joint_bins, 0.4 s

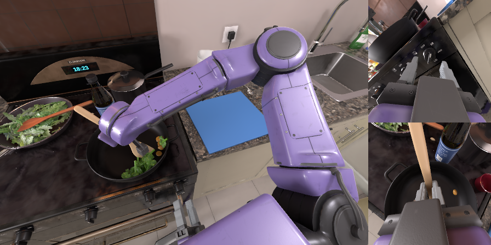R joints 121 22 70 117 -93 -69 84, 499 40 1037, 64 25 -73, 57 -79 23, 16. L joints -12 12 94 105 106 -90 64, 238 -90 848, 99 -17 0, -11 -63 -77, 56. Torso joints 734. Base. Head -26 50. Camera 119 -34 1445, 58 -28 -77, -44 -90 0

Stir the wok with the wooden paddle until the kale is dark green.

112 132 144 117 112 167 62 0 128 128 128 128 128 128 128 152 128 128 128 128 128 128
